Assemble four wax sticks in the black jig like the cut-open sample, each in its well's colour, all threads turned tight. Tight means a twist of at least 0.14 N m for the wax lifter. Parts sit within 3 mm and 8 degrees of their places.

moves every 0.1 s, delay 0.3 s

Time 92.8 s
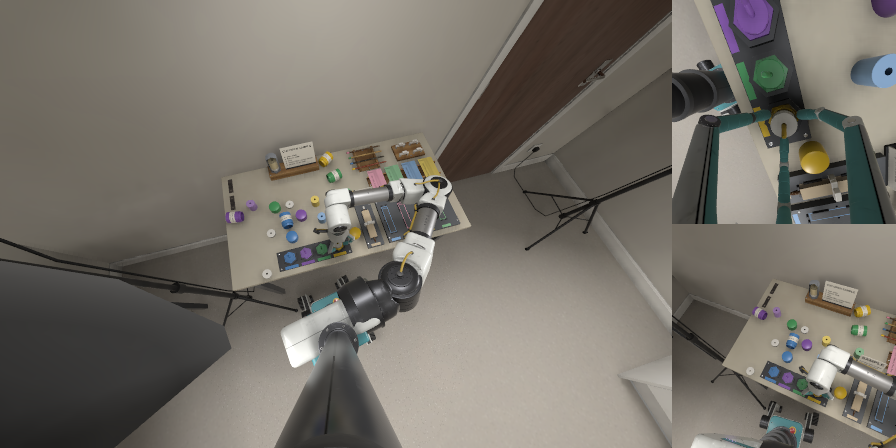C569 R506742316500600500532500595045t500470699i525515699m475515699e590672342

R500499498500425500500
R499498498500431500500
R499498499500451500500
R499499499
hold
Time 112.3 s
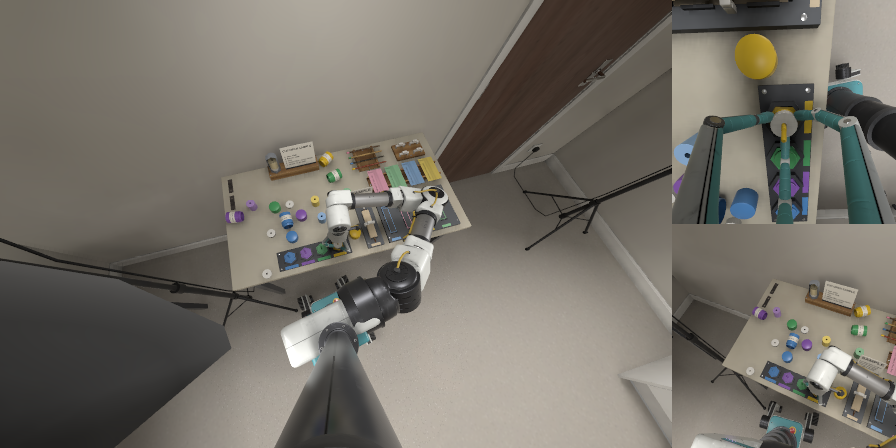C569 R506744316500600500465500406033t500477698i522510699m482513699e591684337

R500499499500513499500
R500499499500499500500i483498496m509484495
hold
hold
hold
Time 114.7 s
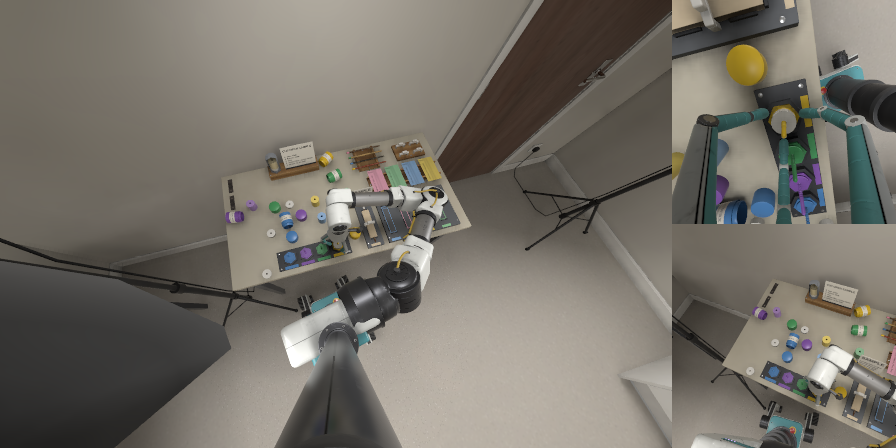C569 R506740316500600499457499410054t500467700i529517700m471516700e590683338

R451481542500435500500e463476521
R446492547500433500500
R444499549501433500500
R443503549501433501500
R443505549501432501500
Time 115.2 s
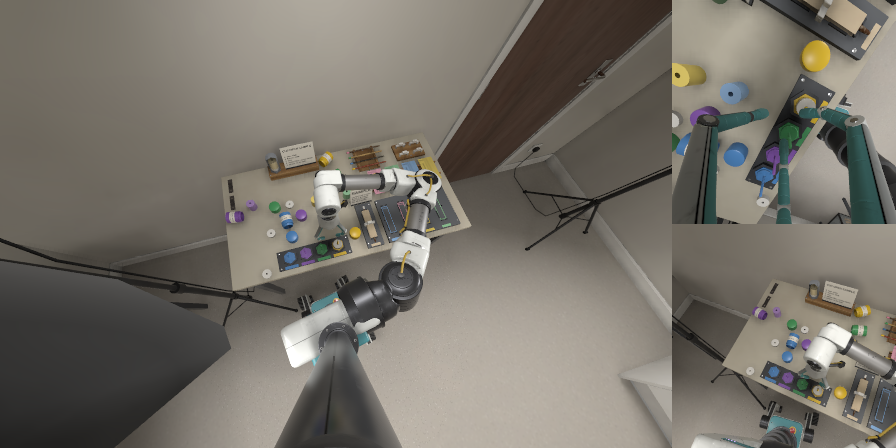C569 R493725327500600499539499408054t500467700i529517700m471516700e575669349

R443505549501432501500
R443506549501432501500
R443508549501433501500
R444510548501433501500
R450512543501440502500
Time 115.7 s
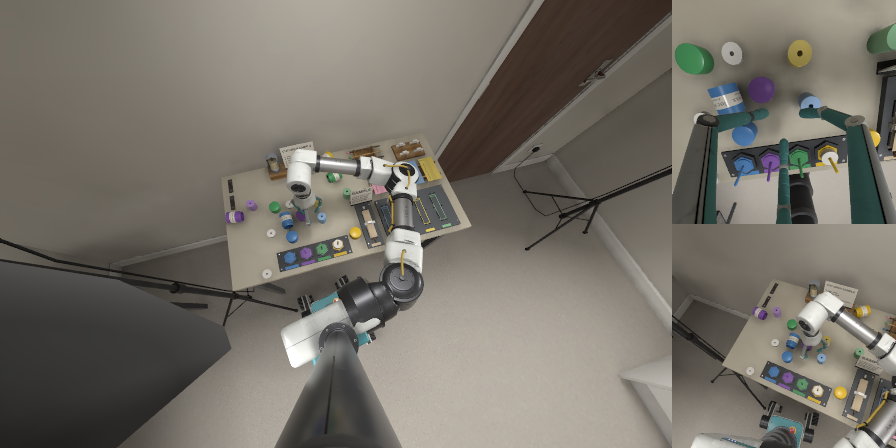C569 R470726347500600499597499477054t500467700i529517700m471516700e555667353

R460514535501449502500
R472515524501462501500
R483515514501474501500
R491513507501485501500
R496511502501492501500
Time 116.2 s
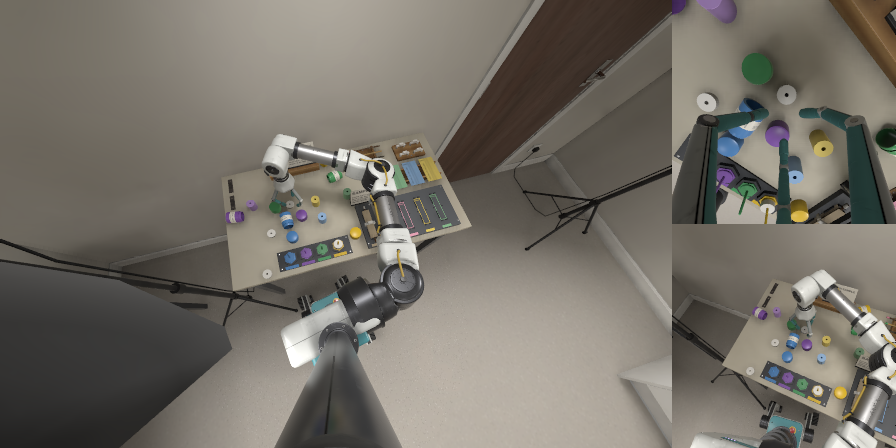C569 R451731365500600499582500557054t500467700i529517700m471516700e537665353

hold
R499503499
hold
R500500498
hold
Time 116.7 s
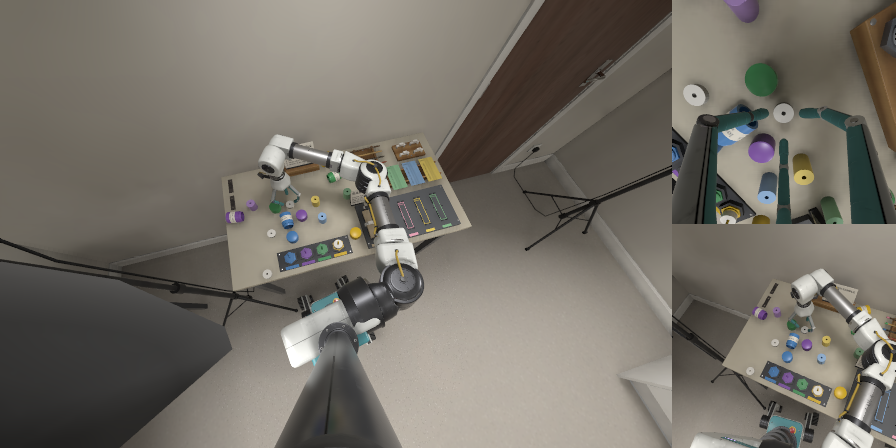C569 R447736368500600499570501571054t500467700i529517700m471516700e535667353

hold
hold
R500503498
R500509498
R500520498
R500528499
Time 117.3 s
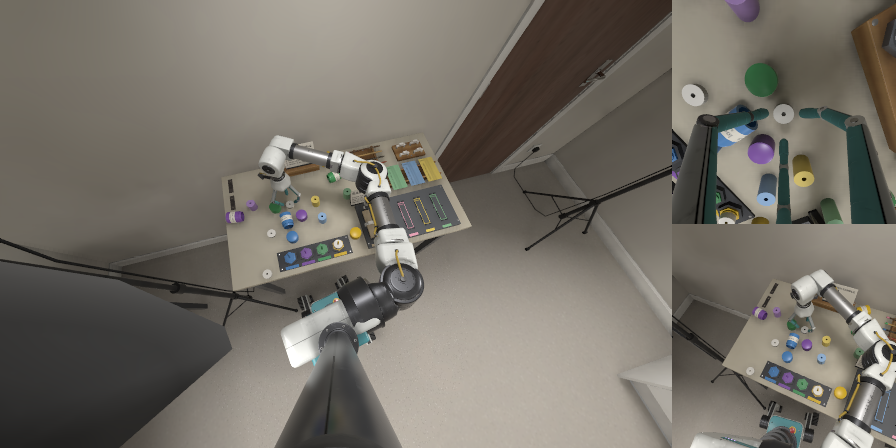C569 R447737368500600500570501571054t500467700i529517700m471516700e536667353

R499527499
R499520499
R500513498
R500507498
R500503499
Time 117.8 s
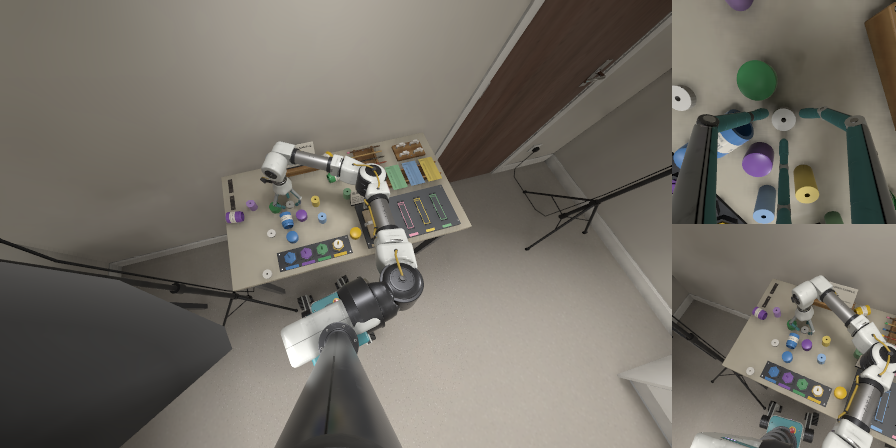C569 R447746368500600499570501571054t500467700i529517700m471516700e535671352

hold
hold
hold
Rt500503500i498498500m503499500
Rt500505500i496497500m505498500
Rt500505500i496497500
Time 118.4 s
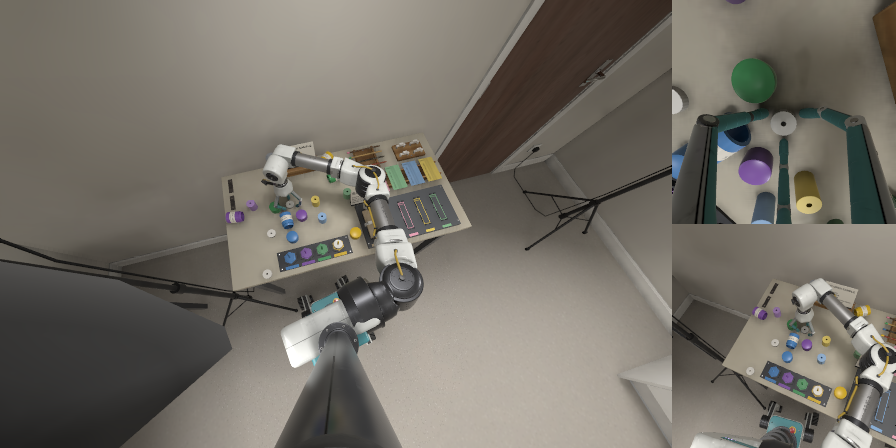C569 R447748368500600500570501571054t500467700i529517700m471516700e535672352

Rt500505500i495498500m504497500
Rt500505500i495498500m504497500
Rt500505500i496498500m504497500
Rt500505500i496497500m505498500
Rt500502499i498499499m502499499
Rt500506498i492495498m507496498
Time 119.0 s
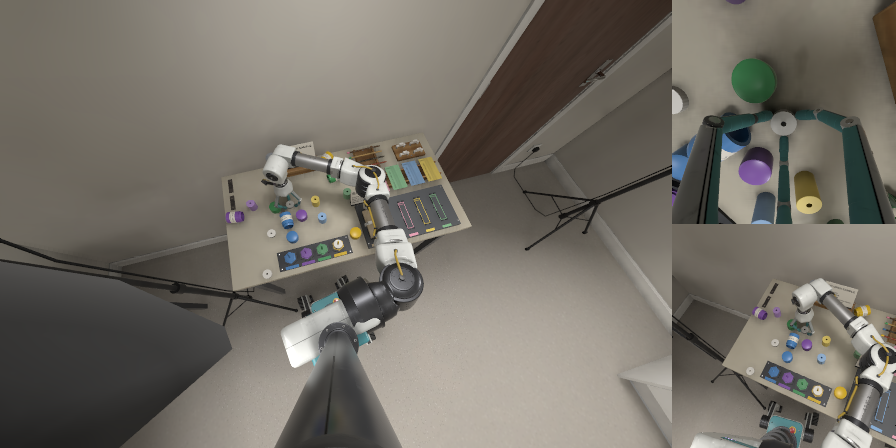C569 R447748368500600499570501571039t500474700i522513699m477513700e535672352

Rt500510497i487492496m513492496
R500498499t500512497i484491495m515491495
R500491498
R500481498500499500500
R499467498500492500500
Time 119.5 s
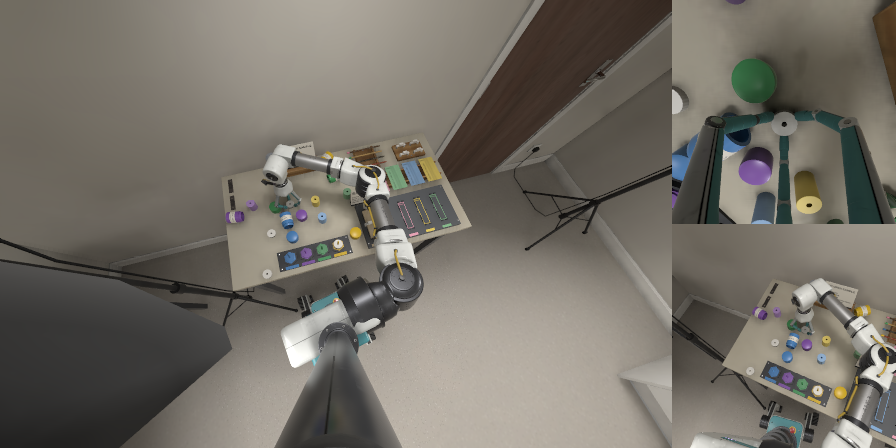C569 R447748368500600499570501571034t500477699i520512699m480512699e535672352

R501456496500483500500
R511452482500468500500
R523454466500454500500
R534464451500444499500
R541474442500440499500
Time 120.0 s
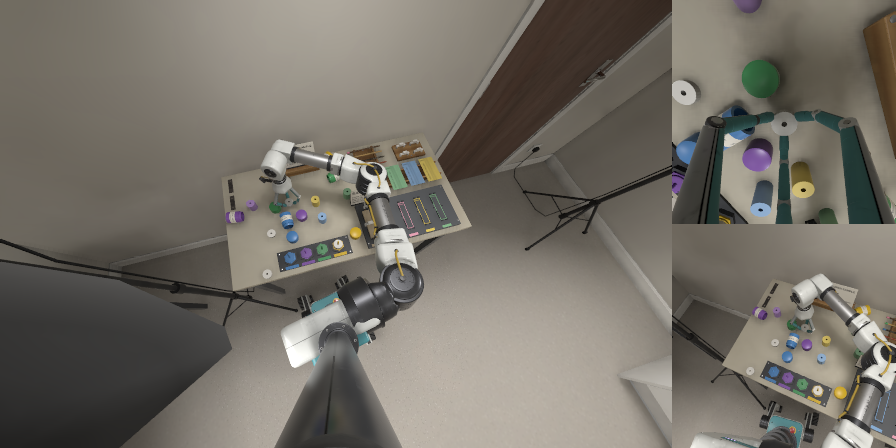C569 R448740368499600499565501576033t500477699i520512699m480512699e536668353

R544483437500439499500
R545487435500438499500
R546488434499438499500
R546489433499438499500
R546491434499438499500
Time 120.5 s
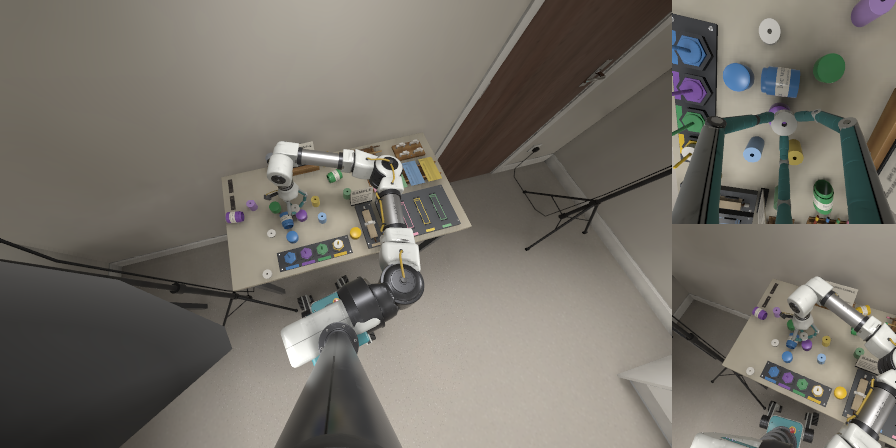C569 R462725347500600501488499599033t500477699i520512699m480512699e552661354

R545494435499439499500
R540498443499446499500
R532502452499455499500
R522506466499467499500
R514509477499477499500
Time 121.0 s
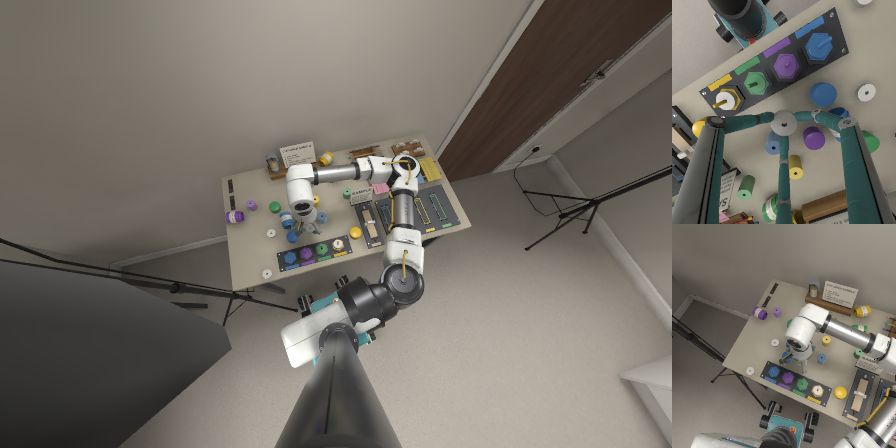C569 R479722324499600501421499562033t500477699i520512699m480512699e561660354

R507510487499486499500
R503508493
R501505497
R500503499
hold
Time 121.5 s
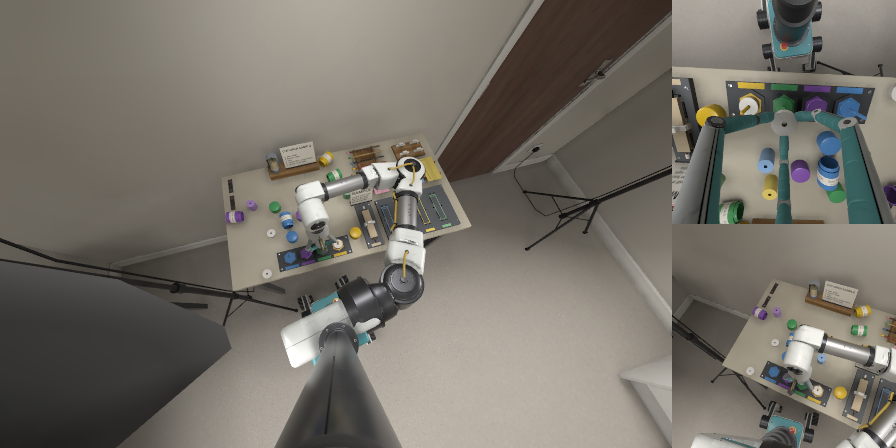C569 R488725311500600500402500518033t500477699i520512699m480512699e565663353

R499500499
hold
hold
hold
R500501499
R500502499
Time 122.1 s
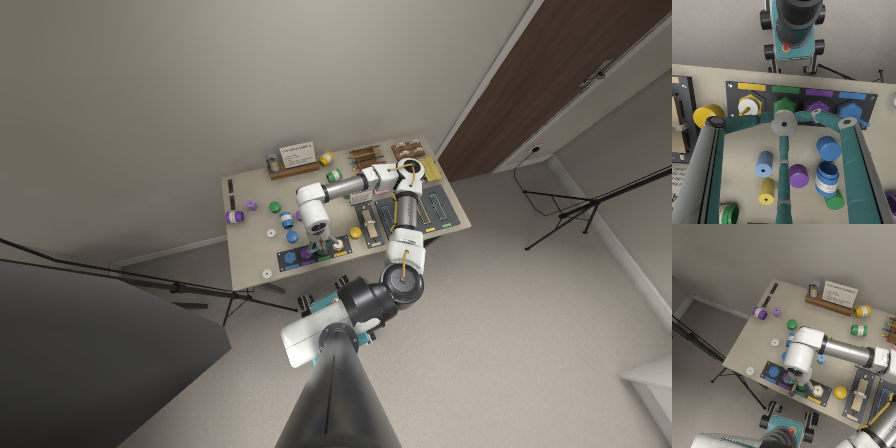C569 R489726310500600499401500517033t500477699i520512699m480512699e565663352

R500504499i486490495m514491495
R499505499
R499506499
R499507499
R500507498
R500507498
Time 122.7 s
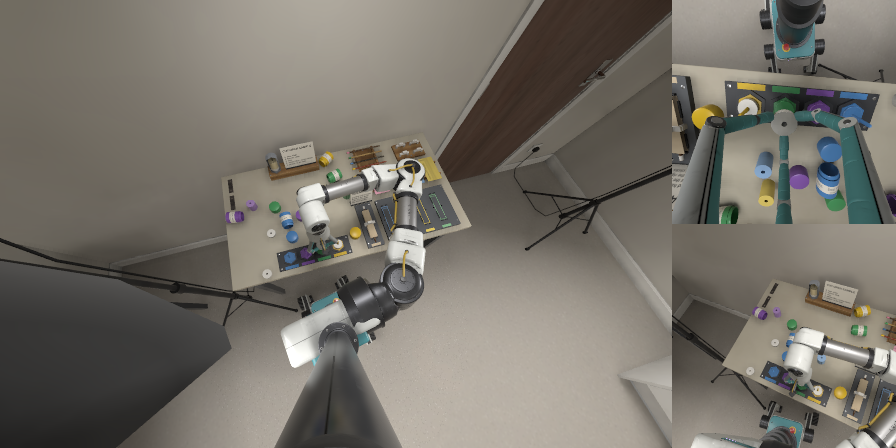C569 R489728311500600500401500517033t500477699i520512699m480512699e566664352

R500506498
R499506499
R499506499
R499506499
R499506498
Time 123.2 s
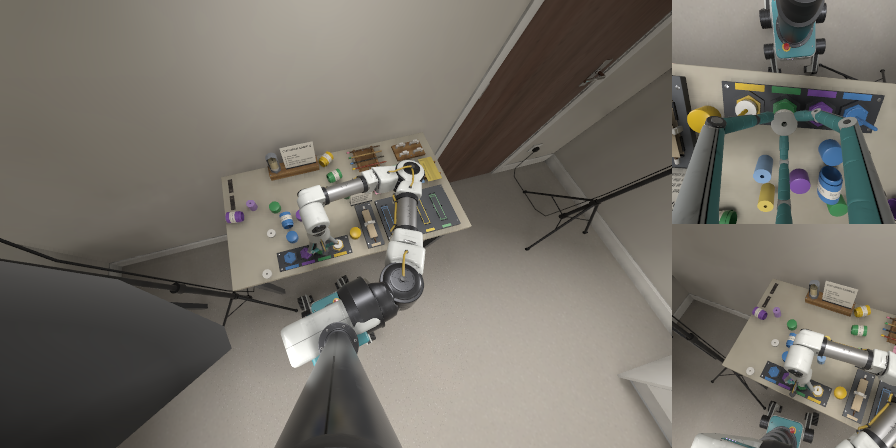C569 R489731311500600500401500517033t500477699i520512699m480512699e566666352

R500507498
R500507498t500511497i485491495
R500507499
R500506499
R499506499
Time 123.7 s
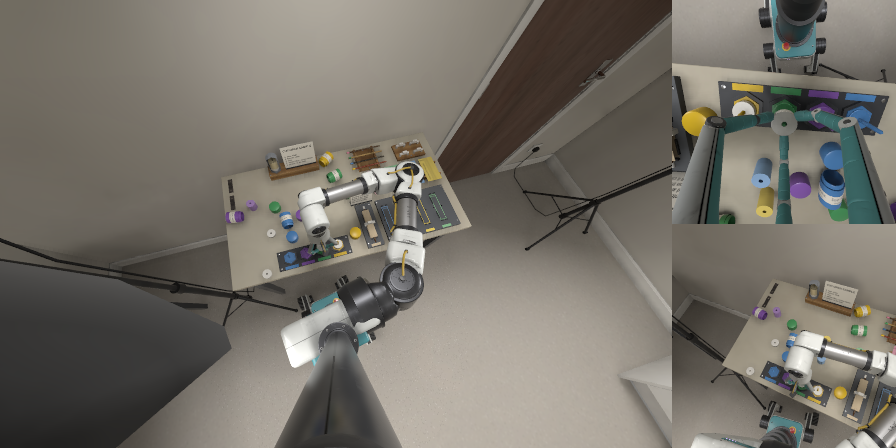C569 R489734311500600500401500517033t500477699i520512699m480512699e566667352

R499506499
R499506499
R499506498
R500507498
R500507498
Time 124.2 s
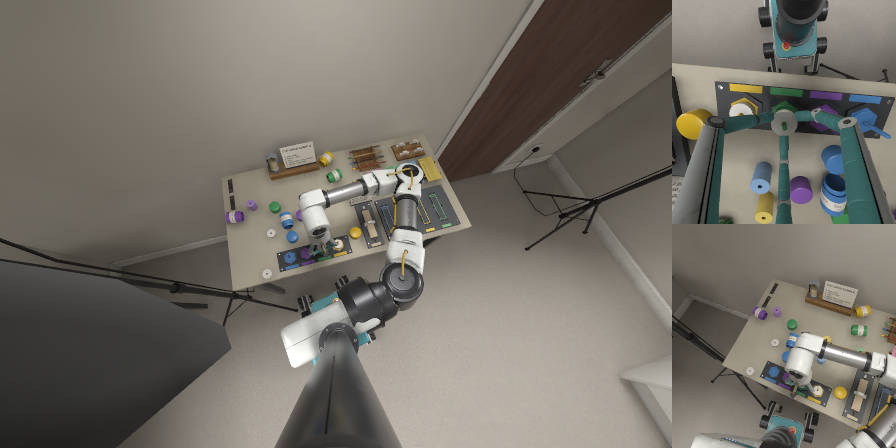C569 R489737311500600500401500517033t500477699i520512699m480512699e567669351

R500505499
R499503499
hold
hold
R500501499501525500500
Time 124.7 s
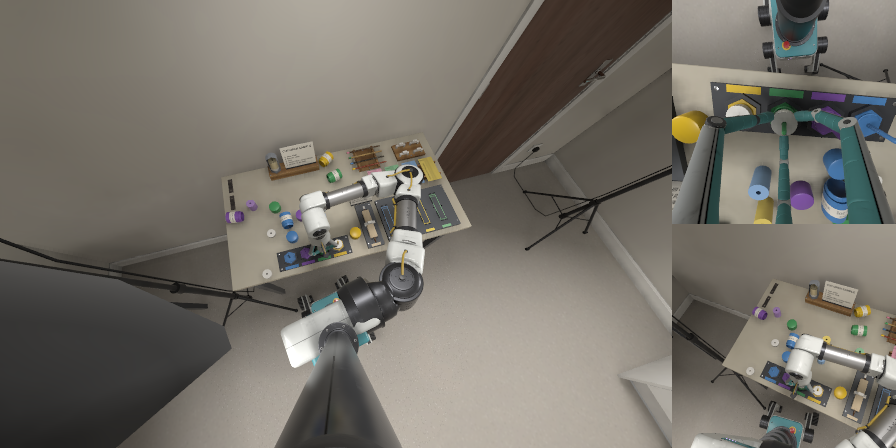C569 R489740311500600500401500517033t500477699i520512699m480512699e567670351

R500501498501550500500e505505498
R500501498500569500500
R500501498500576500500
R500501498500579500500
R500501497500580500500
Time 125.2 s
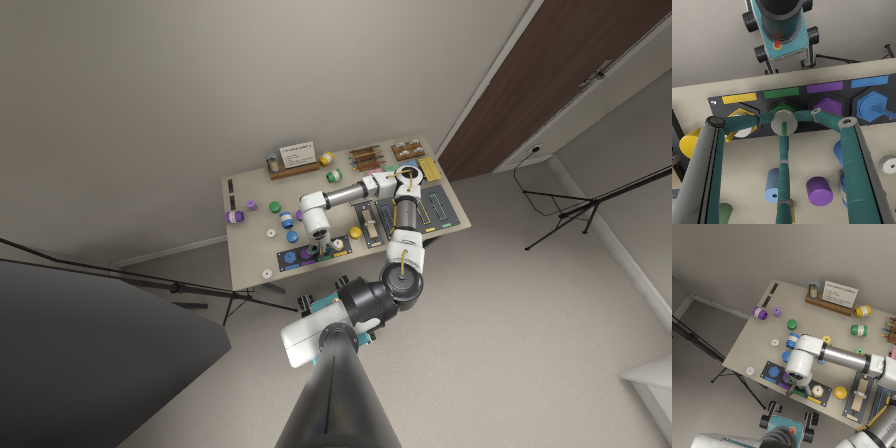C569 R489740311500600500417500555033t500477699i520512699m480512699e567672351

R499501497500581500500i484492495m513490496
R499501497500581500500
R499501498500581500500
R499501498500580500500
R499501498500580500500
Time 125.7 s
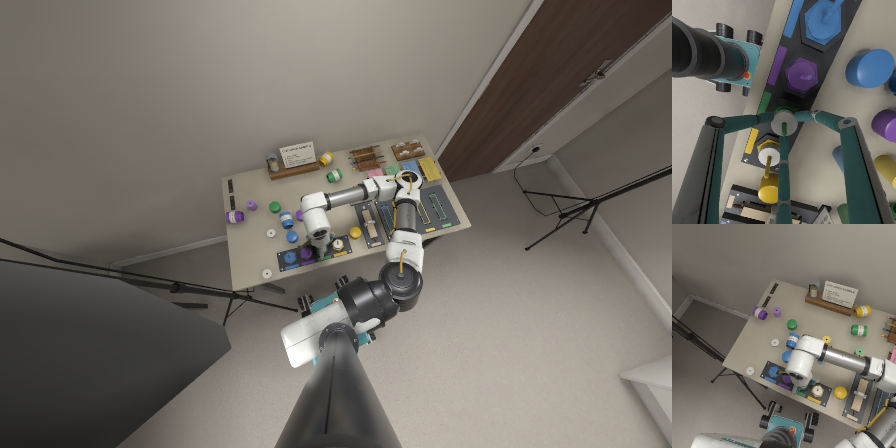C569 R489740310500600500512500599033t500478699i520512699m480512699e568677349

R499501498500580500500
R498501498500581500500e502505497
R498501498500581499500e502500500
R498501498500581499500
R498501498500581500500e503498500
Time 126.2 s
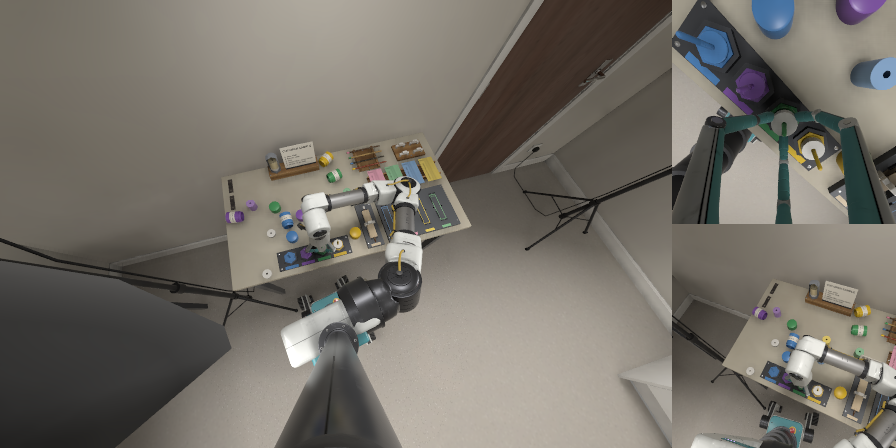C569 R488740310499600500590501544033t500477699i520512699m479511699e568682347

R499501499500580500500e504499499
R499501499500580500500
R499501499500580500500t500510497m514491495e504498500
R499501499500581500500
R499501499500579500500e503502498
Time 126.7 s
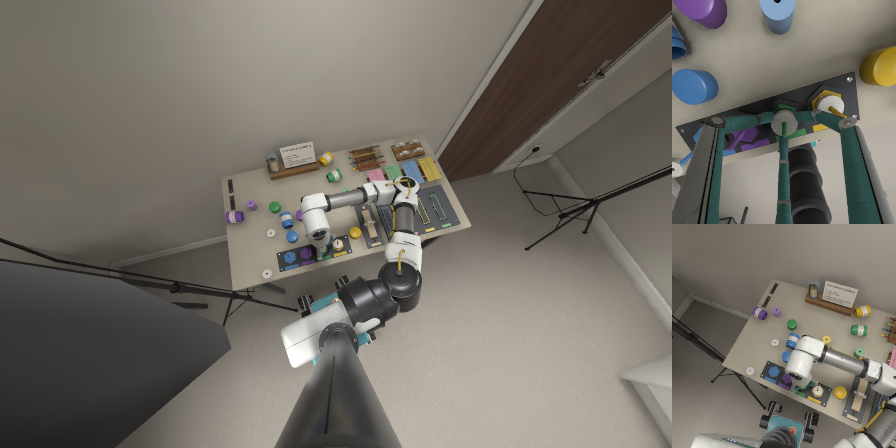C569 R488741310500600500579500438033t500478699i520512699m479511699e567683347

R499501499500574500500e504497500
R499501499500553500500
R499500499500530500500
R499500499500513500500e504495500
hold
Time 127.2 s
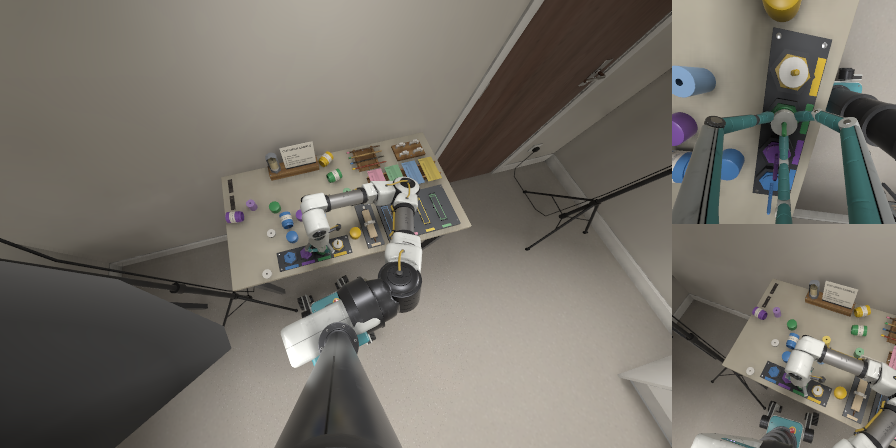C569 R488741310500600500483500401033t500477699i520512699m480511699e567683347

hold
hold
hold
Rt500505499i492495498m507496498
Rt500499500i500500501m500500501
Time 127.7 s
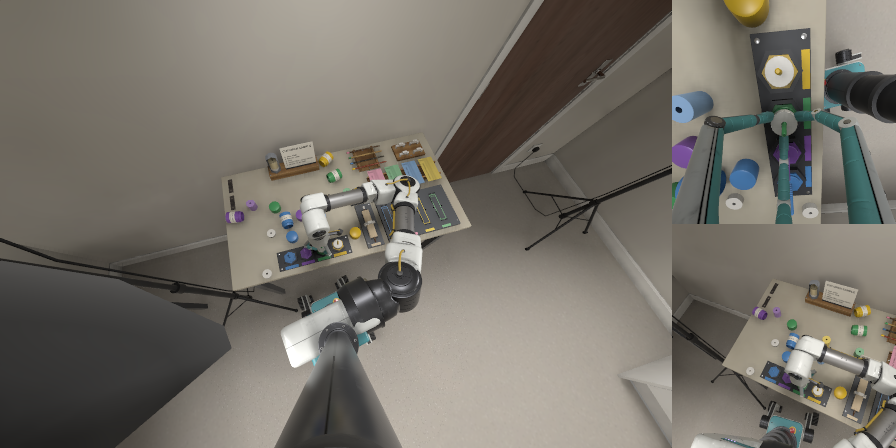C569 R488741311500600500466500406036t500476699i521512700m479512700e567681348

Ri501501500m499500500
Rt500499500i501501500m499501500
R500500499t500498500i501501499m498501499
Rt500497500i502501500m498501500
Ri502501500m497501500
Rt500498500i502501500m498501500
R499499498500487500500m498501500
R500499498500465500500t500499500
R500499498500445500500
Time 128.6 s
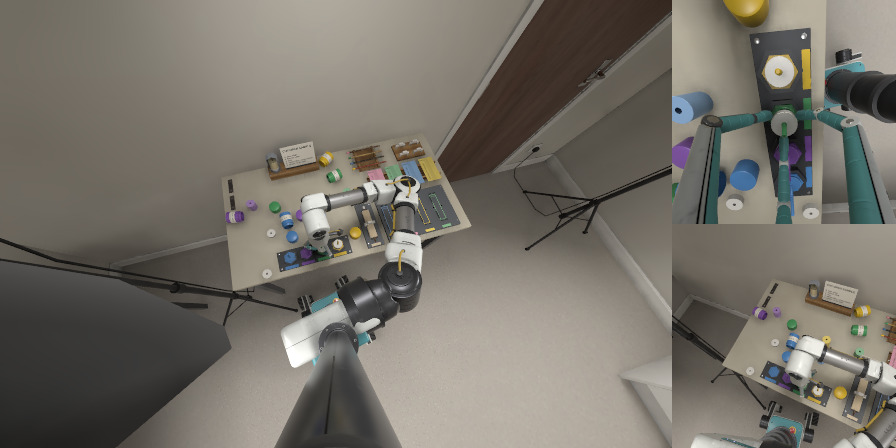C569 R488741311500600500466500406042t500472699i524514699m476513699e567681348

R500499498500432500500i501500500
R500499498500427500500
R500499499501426500500e503484504
R500500499501425500500
R499499499500425500500t500499500m500501500
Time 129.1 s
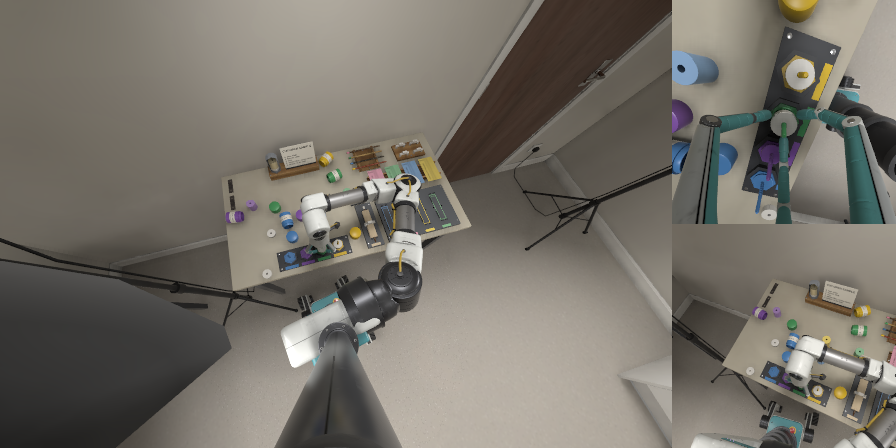C569 R488741310500600500525500403044t500471699i525514699m475514699e567678349

R499499499500425500500
R499499499500425500500
R500499499500425500500
R500499498500425500500e504484503
R500499498500425500500
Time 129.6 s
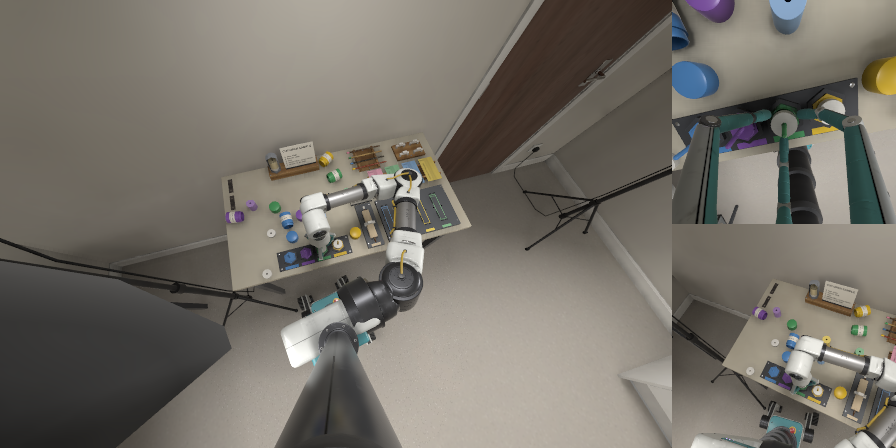C569 R488741310500600500596500473045t500470699i526514699m475515699e567673350

R499499499500425500500
R499499499500425500500
R499499499500425500500
R500499499500425500500
R500499499500425500500
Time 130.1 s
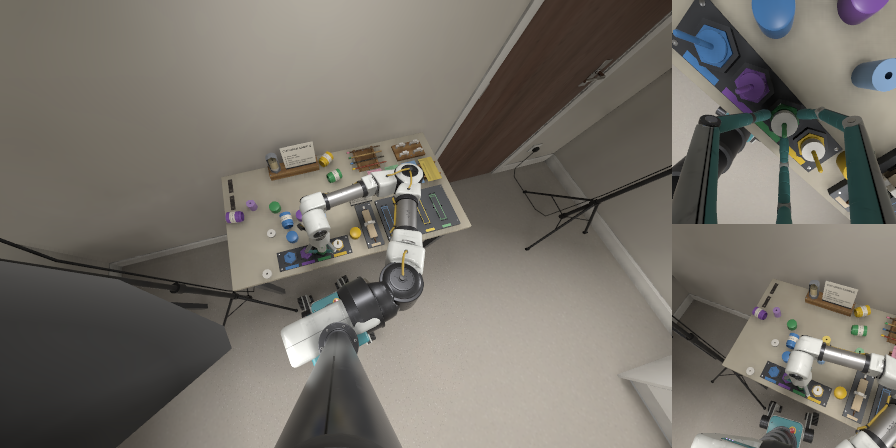C569 R488741310500600500571500570046t500470699i526514699m475515699e566667352

R500499499500425500500
R499499498500425500500e500488501
R499499498500425500500
R499499498500425500500
R500499499500438499500
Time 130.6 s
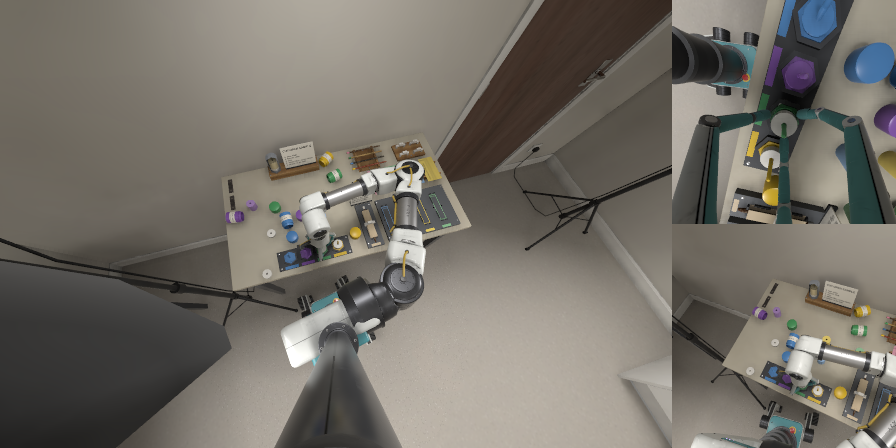C569 R489741310500600500485500599046t500470699i526514699m475515699e566665352

R500499499500460499500
hold
R499499499500493500500
hold
hold
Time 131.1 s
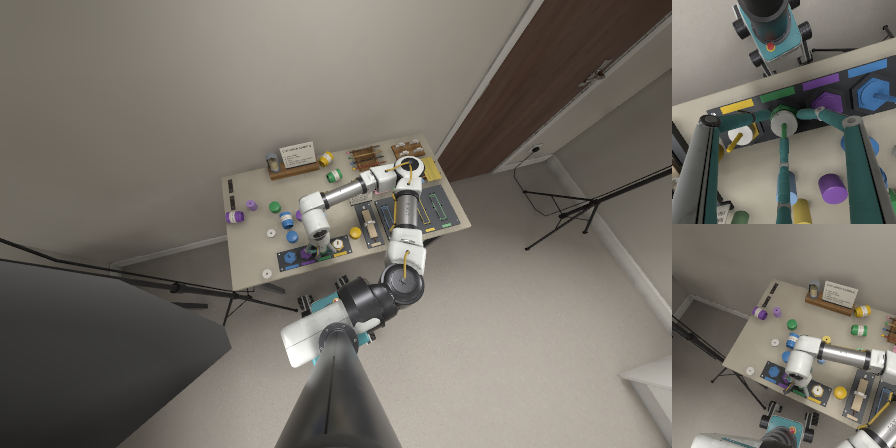C569 R489741310501600500411500545046t500470699i526514699m475515699e565661353

hold
Rt500502500i498499500m501499500
Rt500504500i496498500m503498500
Ri496498500
Rt500504500i496498500m503498500
Rt500504500i496498500m503498500
Rt500504500i496498500m503498500
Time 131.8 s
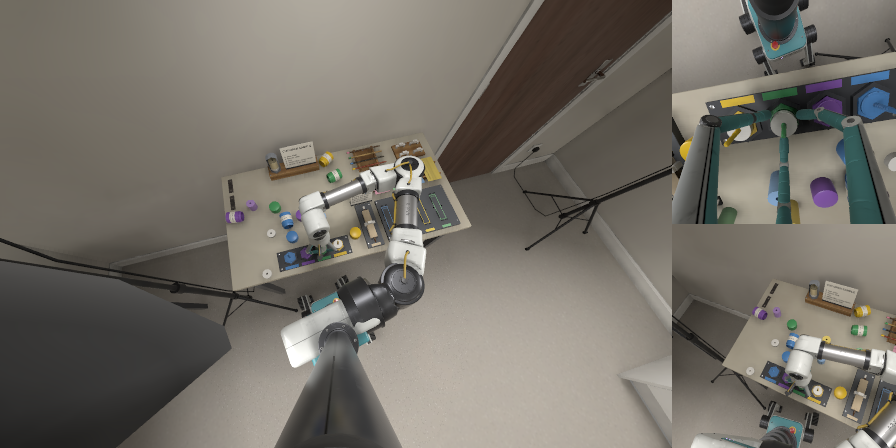C569 R489741310500600500409500542042t500472699i524513699m476514699e565661353

Rt500501500m502499500
Rt500505498i492495497m508496497
Rt500510497i486492495m513492496
Rt500511497i485491495m515492496
R499499498500504500500m514492496
R499499498500525500500
R499499498500548500500m513493496
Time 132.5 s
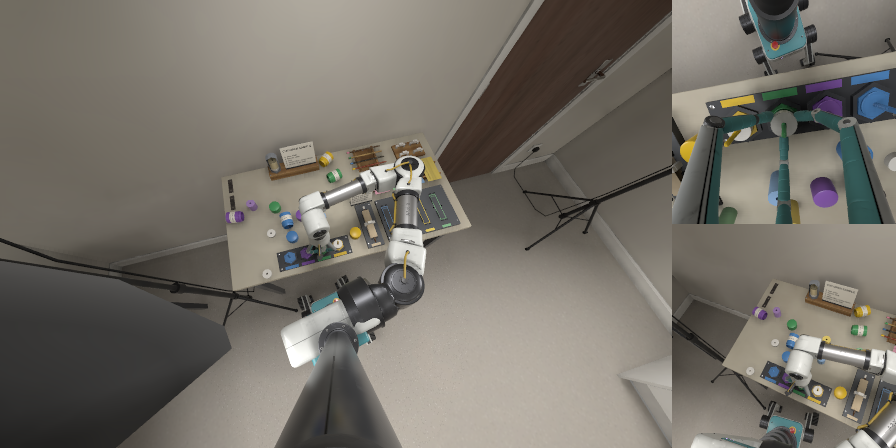C569 R489741310500600500409500542034t500476699i520511699m479512699e565661353

R499500498500567500500e506507498
R500500498500575500500
R500500498500578500500
R499499498500579500500
R499500498500580500500
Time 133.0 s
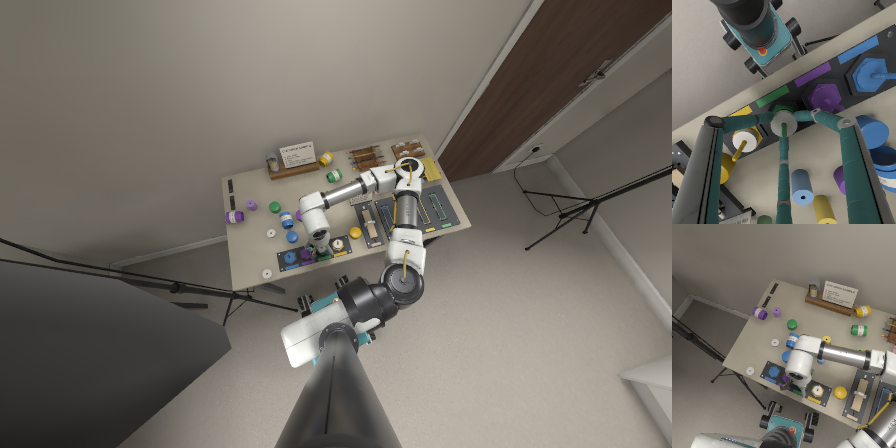C569 R488741310500600500442500582033t500477699i520511699m480512699e566663352

R499499499500580500500
R499500499500580500500e506511496
R499499499500580500500
R499500499500580500500
R499500499501580500500
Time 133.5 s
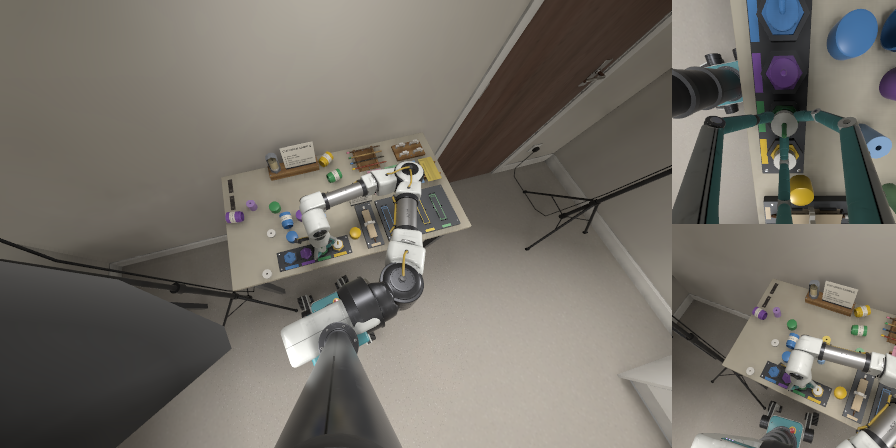C569 R488741310500600499547501588033t500477699i520511699m480512699e567668351

R500500498501580499500e504510497
R499499498500580499500
R499499499500580500500
R499500499500580500500
R500500499501580500500
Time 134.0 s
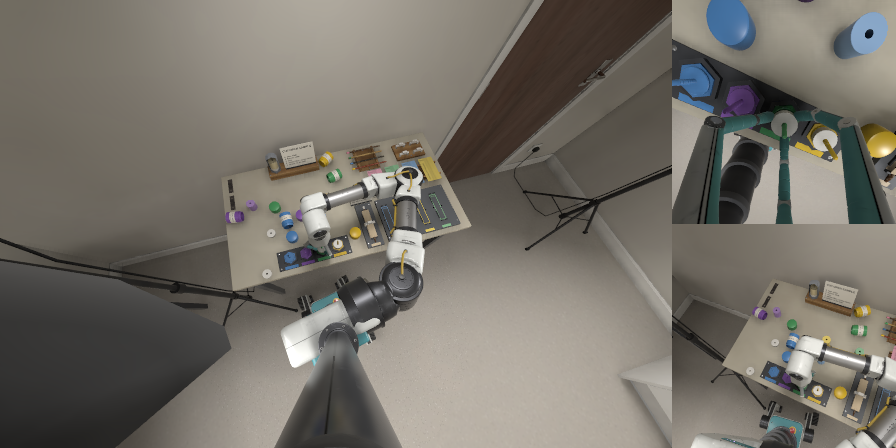C569 R488742310500600500600500507033t500477699i520511699m480512699e567672350

R500500498500580500500
R499499498500580500500e504513495
R500499498500579500500
R499499498500576499500
R500499498500568499500i484493495m513492496
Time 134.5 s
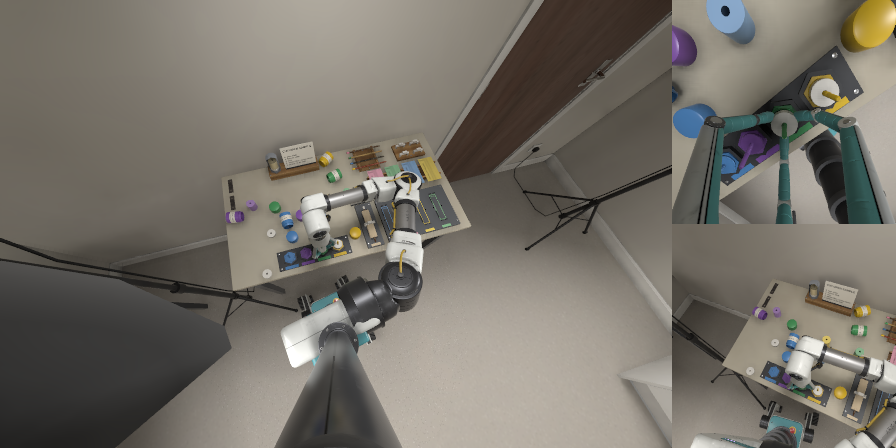C569 R488742310499600500540500408033t500477699i520511699m480512699e568679348

R499500498500548500500
hold
R500499498500511500500
hold
hold
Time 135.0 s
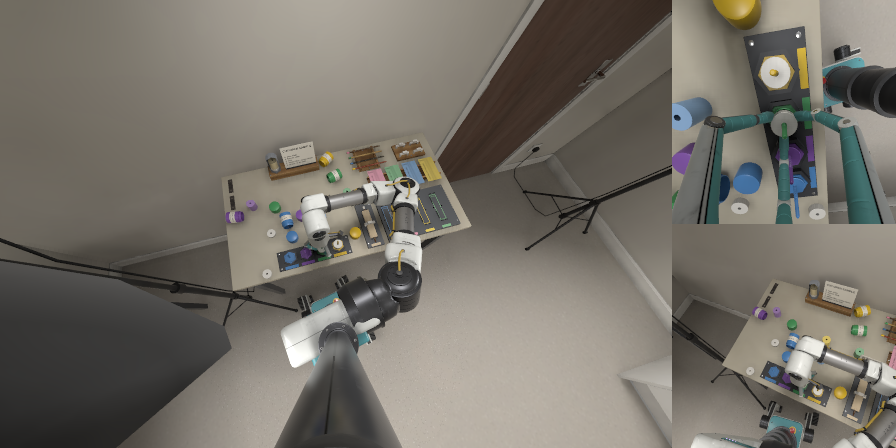C569 R488742310500600500455500411033t500477699i520511699m480512699e567683347

Rt500506499i490494497m509495498
Rt500507498i488493496m511495497
Rt500504499i494497498m506497498
Rt500501500i499500500m501500500
Rt500499500i501501500m499500500
R499499499t500499500i501501500m499501500
Rt500498500i502501500m499501500
Rt500498500i502501500m498501500
Rt500497500i502501500m498501500
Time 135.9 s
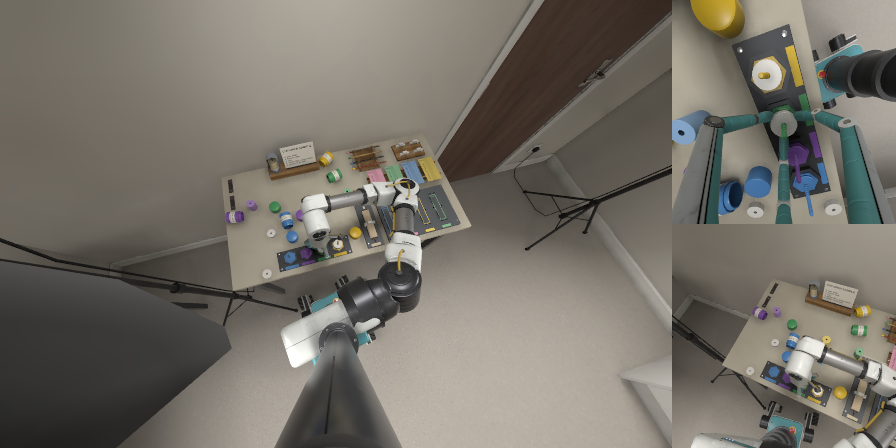C569 R489742310500600500447500415037t500475699i521512700m478512699e568684347

Rt500498500i503502500m498501500
Rm499501500
Rt500499500m499501500
R500499499501487500500
R500499499501464500500
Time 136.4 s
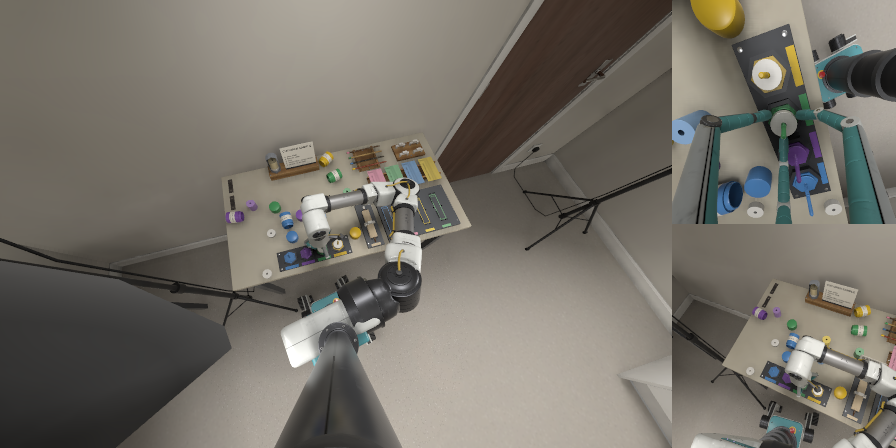C569 R488742310500600500447500415043t500472699i524514700m475514699e567684347

R500499499500443500500e504485504
R499499498500430500500
R499499498500425500500
R499499498500423500500
R500499499500423500500
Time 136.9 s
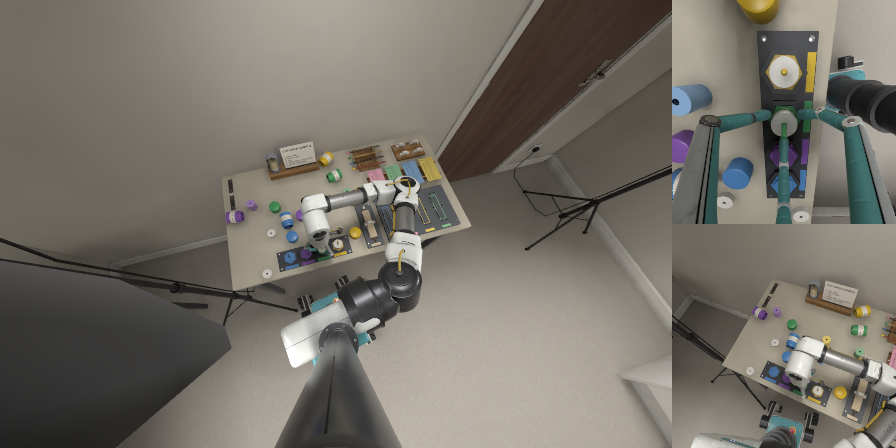C569 R488742311500600500484500401045t500471699i525515700m475514699e567682347

R500499499500423500500e505483504
R500499499500423500500
R499499499500423500500
R499499499500423500500
R500499498500423500500
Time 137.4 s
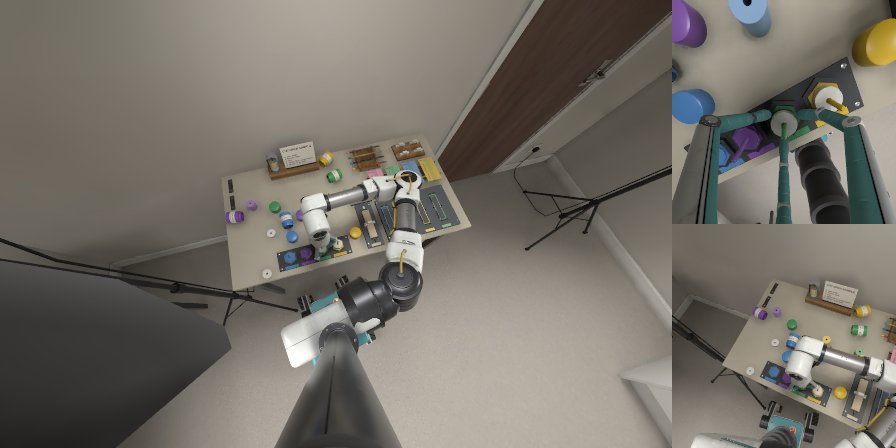C569 R488742310500600500579500439045t500471699i525515700m475514699e567676349

R500499499500423500500
R500499499500423500500e503486502
R499499499500423500500
R499499499500423500500
R499499498500422500500
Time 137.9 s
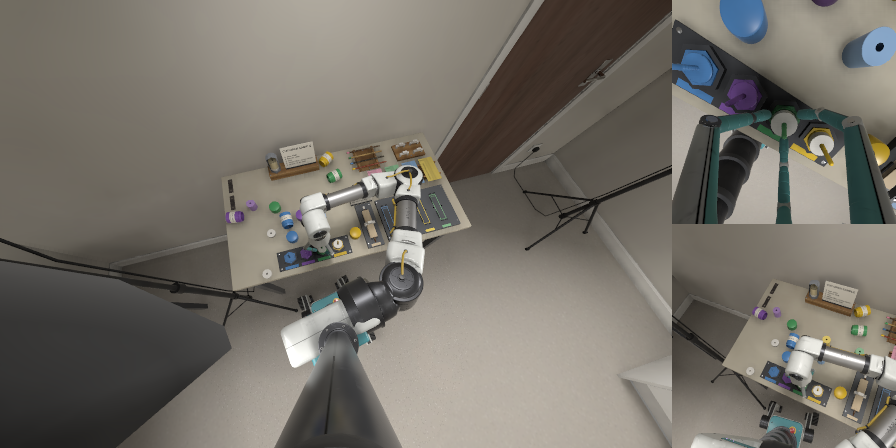C569 R488742310500600500586500551045t500471699i525515700m475514699e567670351

R500499498500422500500
R499499499500423500500e502487502
R500499499500423500500
R499499499500423500500
R500499498500423500500
